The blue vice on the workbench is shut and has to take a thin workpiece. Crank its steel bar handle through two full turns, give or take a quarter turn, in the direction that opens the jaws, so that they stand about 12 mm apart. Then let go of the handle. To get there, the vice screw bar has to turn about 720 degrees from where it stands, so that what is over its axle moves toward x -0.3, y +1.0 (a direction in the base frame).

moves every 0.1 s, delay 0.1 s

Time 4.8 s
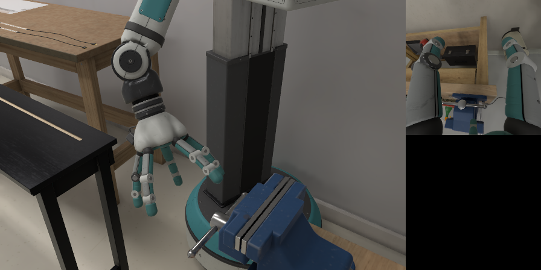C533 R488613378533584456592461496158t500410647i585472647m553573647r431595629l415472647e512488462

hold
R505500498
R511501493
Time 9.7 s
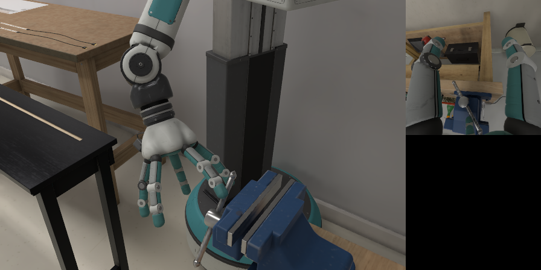C533 R494614372533583455592461495158t500410647i585472647m553573647r424588630l414472647e515489459

R506513508r505507499
R502506504r506506499
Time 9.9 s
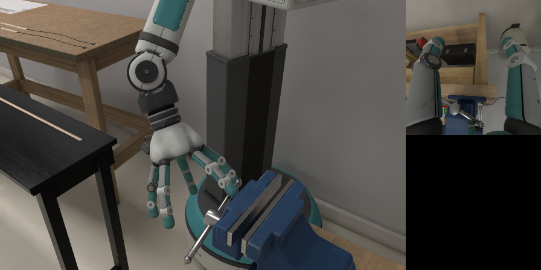C533 R496618375534584457591460495158t500410647i585472647m553573647r426593628l414472647e515491459

R500500501500499500500r508503502
Rr506503500
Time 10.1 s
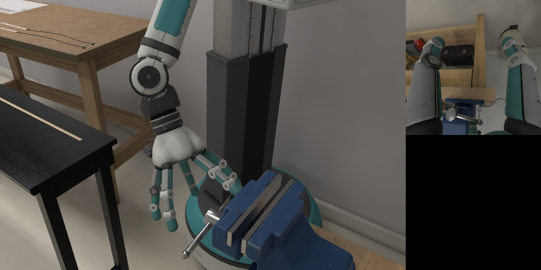C533 R497619376535584458592460496158t500410647i585472647m553573647r429599626l414472647e515492458

Rr504500502
R497498504r500496502
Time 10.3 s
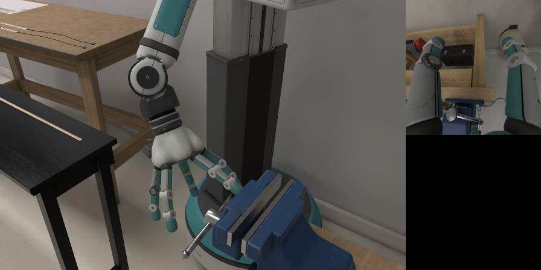C533 R497619376535584458591459496158t500410647i585472647m553573647r433601626l414472647e515492458

R491495507r496492503
R481494513r496492503
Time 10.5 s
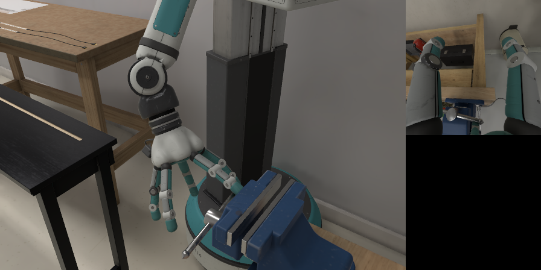C533 R496619376535584458591459496158t500410647i585472647m553573647r433600627l414472647e515492459

R472495520499500501500r496492503
R467496523r499499500
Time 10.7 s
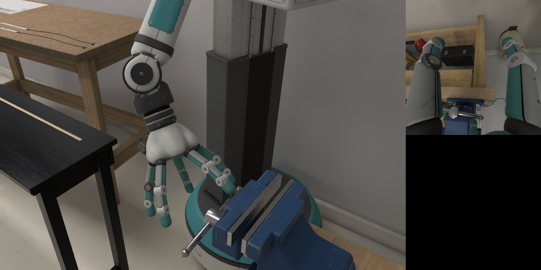C533 R493618378535584458591460496158t500410647i585472647m553573647r431593630l414472647e513491460

R467497525r501502499
R473498521r502504499
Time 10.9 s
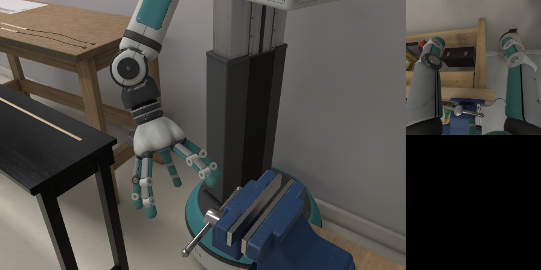C533 R485618383535584457592460496158t500410647i585472647m553573647r429591630l414472647e509491463

R480498515
R489499509
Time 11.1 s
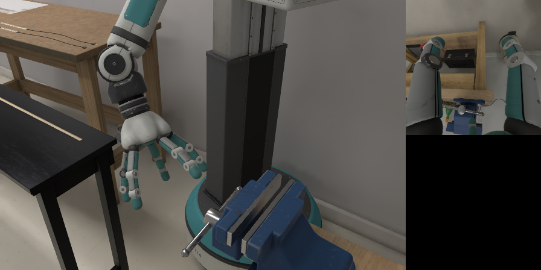C533 R479617388535584457592460496158t500410647i585472647m553573647r430593630l414472647e506491466

R496499504
hold
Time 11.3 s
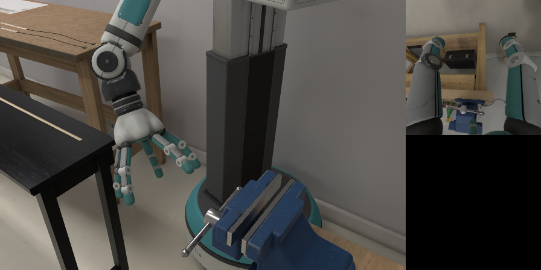C533 R476617390535584457592460497158t500410647i585472647m553573647r431595629l414472647e505492467

hold
hold
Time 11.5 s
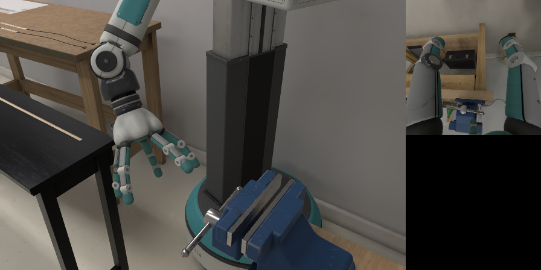C533 R476617390535584457592460496158t500410647i585472647m553573647r431595629l414472647e505492467

hold
R501499501
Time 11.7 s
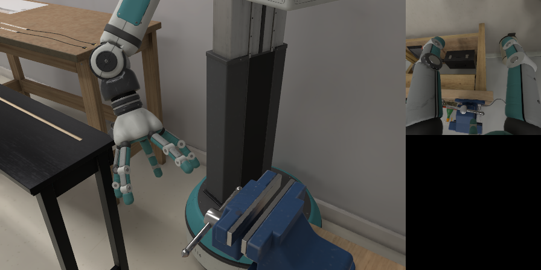C533 R476617390535584458592460496158t500410647i585472647m553573647r431595629l414472647e505492467

hold
hold
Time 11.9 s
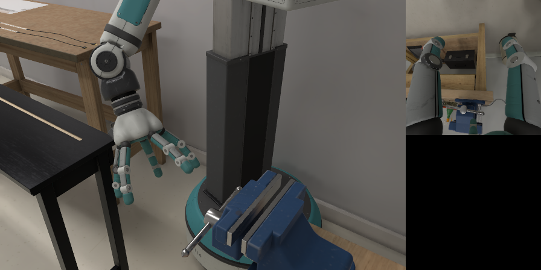C533 R476617390535584458592460496158t500410647i585472647m553573647r431595629l414472647e505492467

hold
hold
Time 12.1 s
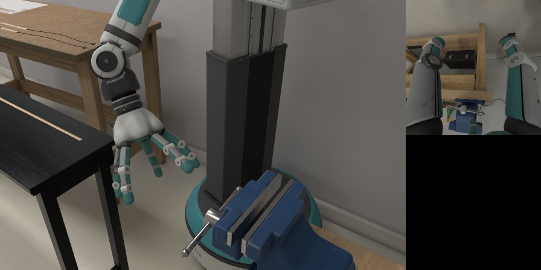C533 R476617390535584458592460496158t500410647i585472647m553573647r431595629l414472647e505492467

done
